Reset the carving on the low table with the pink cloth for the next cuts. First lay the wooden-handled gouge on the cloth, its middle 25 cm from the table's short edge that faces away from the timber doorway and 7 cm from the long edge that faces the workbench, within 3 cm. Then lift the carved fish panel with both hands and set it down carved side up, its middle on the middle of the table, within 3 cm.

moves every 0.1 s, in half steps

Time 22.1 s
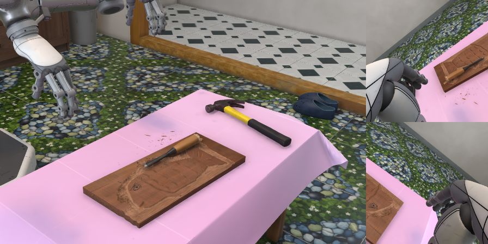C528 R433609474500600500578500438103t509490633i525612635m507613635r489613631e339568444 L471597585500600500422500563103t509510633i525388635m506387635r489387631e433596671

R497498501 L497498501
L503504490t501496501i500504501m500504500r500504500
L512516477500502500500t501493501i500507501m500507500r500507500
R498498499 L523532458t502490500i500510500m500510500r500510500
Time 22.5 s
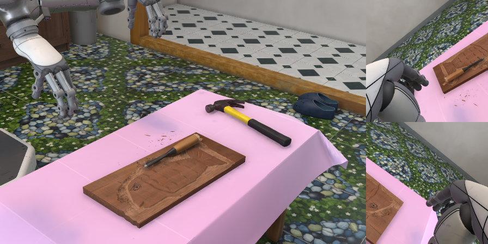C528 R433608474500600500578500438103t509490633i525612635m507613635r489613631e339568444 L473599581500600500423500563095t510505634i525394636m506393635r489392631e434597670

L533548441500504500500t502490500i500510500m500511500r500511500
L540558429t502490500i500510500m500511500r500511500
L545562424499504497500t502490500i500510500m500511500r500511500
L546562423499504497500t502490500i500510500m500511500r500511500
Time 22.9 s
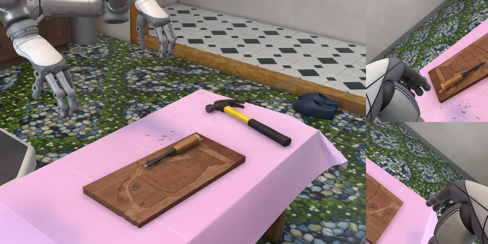C528 R433608474500600500578500438103t509490633i525612635m507613635r489613631e339568444 L482611567500600501424499565069t512492634i525407636m506406635r489406631e440603659

L546562420498504499500t502490500i500510500m500506500r500505500
L546564420498504499500t501497500i500503500m500505500r500505500
L546566420499504497500t501497500i500503500m500504500r500504500
L545564422499506497500t500497500m500502500
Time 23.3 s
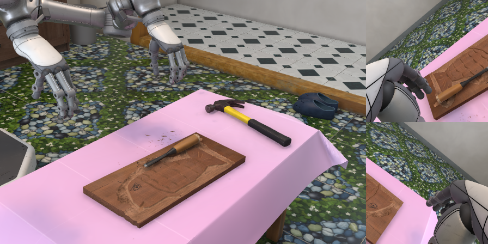C528 R433608474500600500578500438103t509490633i525612635m507613635r489613631e339568444 L491625551499600501426499567056t513486634i525413636m506413635r489413631e445611645

L545564422t500489499i500507499m500503499
L543566423497504498500t500499500i500501500m500501500
L540568429
L537570438499502497500
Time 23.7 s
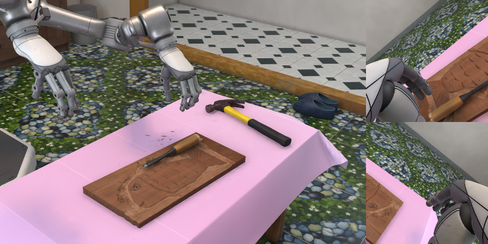C528 R433608474500600500578500438103t509490633i525612635m507613635r489613631e339568444 L500639536499600500428499570051t513483634i525415636m506415635r489414631e446618630

L533574445499502497500
L525568459
L515554472
L508532486
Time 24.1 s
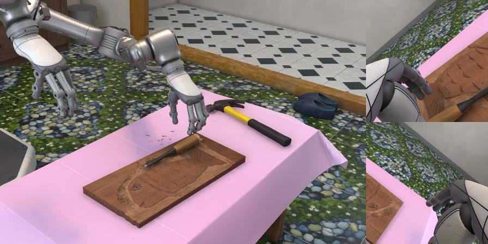C528 R433608474500600500578500438103t509490633i525612635m507613635r489613631e339568444 L505651528499600500429499570052t513484634i525415636m506415635r489414631e446624621

L501514494
hold
hold
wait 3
L497494501
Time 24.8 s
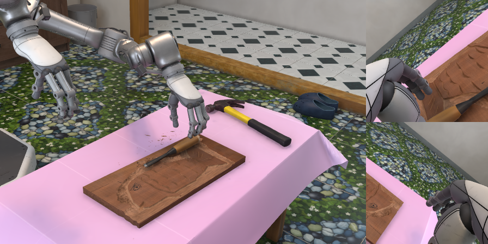C528 R433608474500600500578500438103t509490633i525612635m507613635r489613631e339568444 L505653528500600500429500570052t513484634i525415636m506415635r489414631e445625620

hold
L497494501
hold
hold
L500518500t500498500i500502500m500502500r500502500
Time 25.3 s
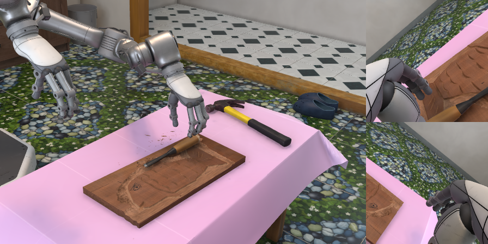C528 R433608474500600500578500438103t509490633i525612635m507613635r489613631e339568444 L505652528500600500429500570052t513484634i525415636m506415635r489414631e445625620

L500538500t500497500m500501500
L497554501t500491499i500505499m500503499
L497556501t500499500i500501500m500501500
L497548501
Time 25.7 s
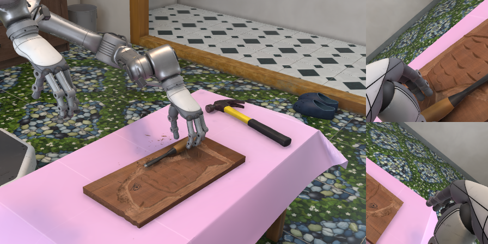C528 R433608474500600500578500438103t509490633i525612635m507613635r489613631e339568444 L505663528500600500429500570045t514479634i525418635m506417635r489416631e443629621

L498532499
L498522499
L500518500t500501500
L499512502
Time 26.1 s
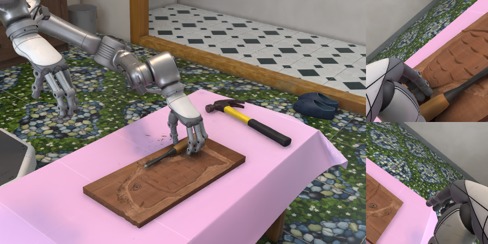C528 R433608474500600500578500438103t509490633i525612635m507613635r489613631e339568444 L505667528500600499429501570047t513481634i525417636m506417635r489416631e442632620

Li500499500
hold
R500500500 L497512501
hold
Li500499500
Li501500500
L499506502t500497500i500504500m500503500r500504500
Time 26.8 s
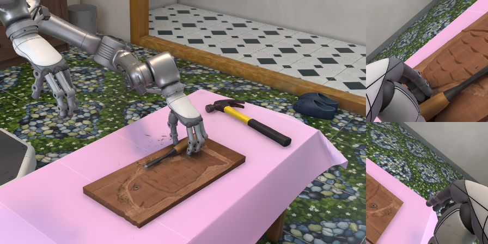C528 R433608474500600500578500438103t509490633i525612635m507613635r489613631e339568444 L505667528500600500429501570047t513481634i525417635m506417635r489416631e442632620

L499498502t501496500i500505500m500504500r500505500
L497494501m500504500r500505500
L496494502t501496500i500505500m500504500r500505500
Lt501497500i500505500m500504500r500505500
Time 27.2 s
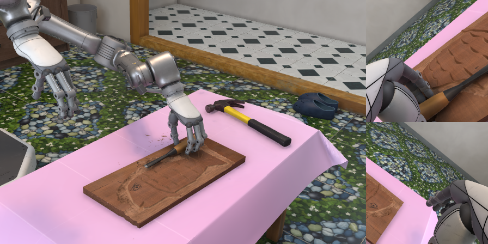C528 R433609474500600500578500438103t509490633i525612635m507613635r489613631e339568444 L505667528500600500429500570039t514478634i525422635m506422635r489421631e442632620

Lt500497500i500505500m500504500r500505500
Lt500497500i500505500m500504500r500505500
L498496499t500497500i500505500m500504500r500505500
Lt500497500i500505500m500504500r500505500
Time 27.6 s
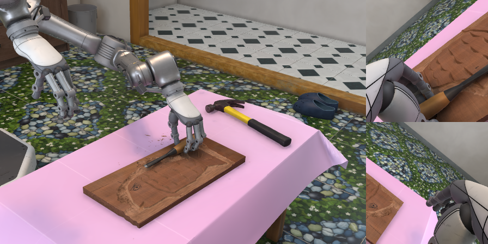C528 R433608474500600500578500438103t509490633i525612635m507613635r489613631e339568444 L505667528500600500429500570030t515474634i525428636m506427635r489428631e442632621

Lt501497500i500506500m500504500r500505500
Lt501497501i500506500m500504501r500505500
Lt500501500i500506500m500504500r500505500
Li500500499m500505500r500505500
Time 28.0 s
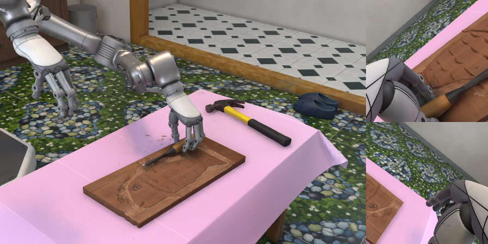C528 R433608474500600500578500438103t509490633i525612635m507613635r489613631e339568444 L505667528500600500429500570024t515473635i525434636m506432636r489433632e442632621

Lm500506500r500500499
Lr500499500
Lt500497500i500501500m500500499r500501500
Lt501485497i499508498m500503498r500501500
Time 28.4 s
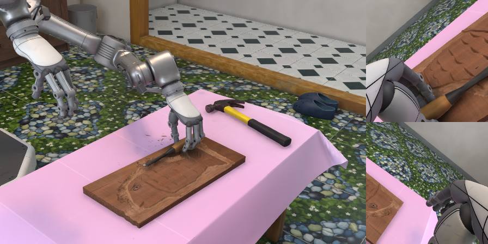C528 R433608474500600500578500438103t509490633i525612635m507613635r489613631e339568444 L505667528500600500429500570024t514475634i525433635m506435636r489434631e442632621

Lt503473493i498514496m500506497r500504499
Lt503468489i498516494m500509496r500505498
Lt503470490m500510496
Lt503470489i497518493m500512495
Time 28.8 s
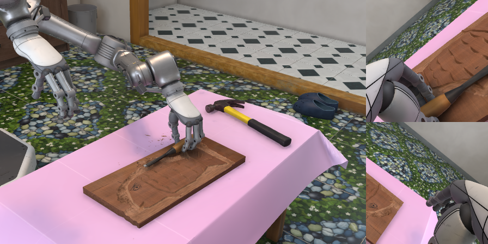C528 R433608474500600500578500438103t509490633i525612635m507613635r489613631e339568444 L505667528500600500429500570020t515471634i525435635m507435635r489435631e442632621

L498488499t503470489
L498476499t503470489m499511495
L497456501t503470489
L495438501t503470489
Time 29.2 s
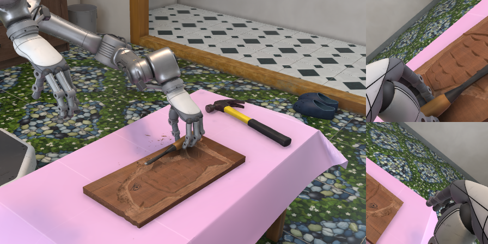C528 R433609474500600500578500438103t509490633i525612635m507613635r489613631e339568444 L505663528500600500429500570019t515471634i524435635m507435635r489436631e443630621

L473434498t502470489
L440446495500498500500t502470489
L412466492500496500500t502470489
L396484491500494500500t502470489
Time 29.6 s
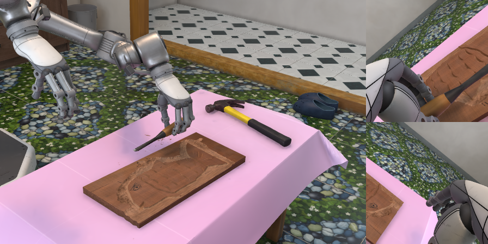C528 R433608474500600500578500438103t509490633i525612635m507613635r489613631e339568444 L495652527500600499428501569019t515471634i524435635m506435635r489436631e443629623

L391496491502494501500t502470489
L389500492502496501500t502470489
L387500491502496501500t502470489
L390498490501496503500t502470489
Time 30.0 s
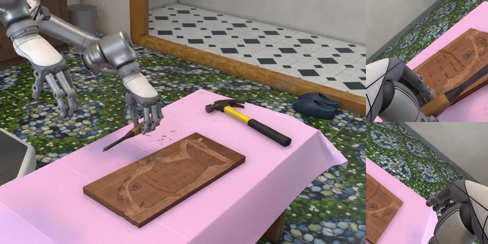C528 R433608474500600500578500438103t509490633i525612635m507613635r489613631e339568444 L473652526501600500425501566019t515471634i524435635m506435635r489436631e440634624

L390500490501496503500t501470489
L390500490502496501500t501470489
L394510490502496501500t501470489e487526476
L407524491502496501500t501470489
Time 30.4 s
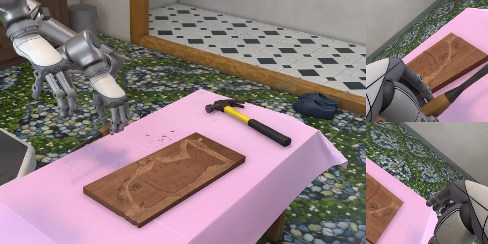C528 R433608474500600500578500438103t509490633i525612635m507613635r489613631e339568444 L452652524501600499423501564019t515471634i524435635m506435635r489436631e437640620

L431544494501496503500t501470489
L460560497t501470489
L484562500t501470489
L496556500t501470489
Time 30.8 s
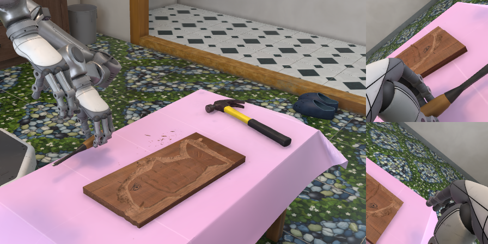C528 R433609474500600500578500438103t509490633i525612635m507613635r489613631e339568444 L442663523500600500422500562019t515471634i524435635m506435635r489436631e433647620

L498544499t501470489r500504499
L499530502t500470489
L497516501t500470489i499518493
Lt500470489
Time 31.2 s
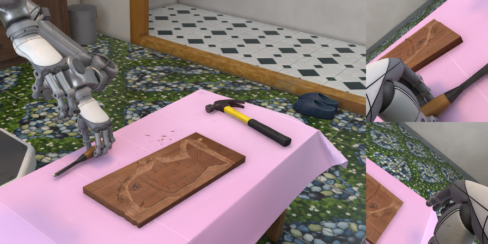C528 R433608474500600500578500438103t509490633i525612635m507613635r489613631e339568444 L442671523500600500422500562019t515471634i524435635m506435635r489436631e430650622

Lt500470489
Lt500470489i498517494r500505498
Lt500472490i497516494
R500502500 Lt500486497i499507498m500505498r500502499
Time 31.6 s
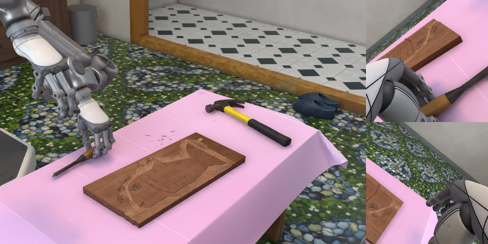C528 R433608474500600500578500438103t509490633i525612635m507613635r489613631e339568444 L442671523500600500422500562019t515471634i526435635m506435635r489436631e430650622

R502506497 Lt500499500i499500500m500499500r500499500
R505512496501502498500 Lt500501500i500499500
R509516493 Lm500499500r500499500
R511522493501502498500 Li500499500m500499500r500499500
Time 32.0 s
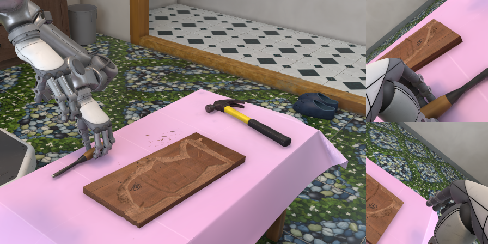C528 R434611473500600501578500437103t509490633i525612635m507613635r489613631e340569444 L442671523500600500422500562024t515474634i525434635m507434636r489434632e430650622

R513528489501502498500 Lt500500499i500498500m500498500r500498500
R516534489501502498500 L500484500t499504500i500494500m500494500r500494500
R518538485501502498500 L500466500t499507500i500490500m500490500r500490500
R520540486502504497500 L502440501t499509500i500488500m500487500r500486500
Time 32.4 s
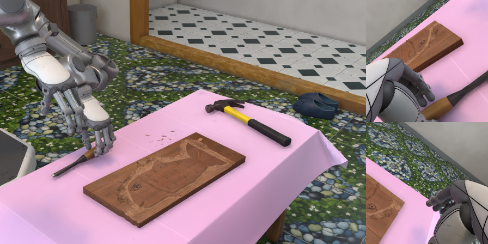C528 R438618471501600501577500436103t509490633i525612635m507613635r489613631e341573444 L442668523500600500422500563032t514477634i525428635m507428636r489429632e431649621

R520540486 L503420502t499509500i500488500m500487500r500486500e531462479
R520540486502504497500 L525416505t499509500i500488500m500488500r500488500
R520540486 L553428513500500500500t498510500i500488500m500489500r500489500
R520540486502504497500 L581452520499500502500t498510500i500489500m500489500r500489500
